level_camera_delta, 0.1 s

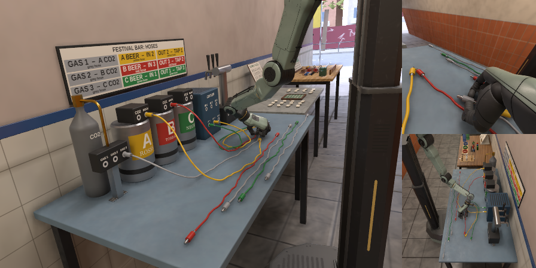R 276 504 1447, 12 90 42, 97 -1 -24, 1, tips 22 42 128, 24 69 131, 8 54 76, -13 52 68. Base. Camera 1309, -3 31 95, 100 9 0

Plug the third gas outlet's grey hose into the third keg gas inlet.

R496480495499497504499t503519490i504481488m500500499r500500499 B500500500
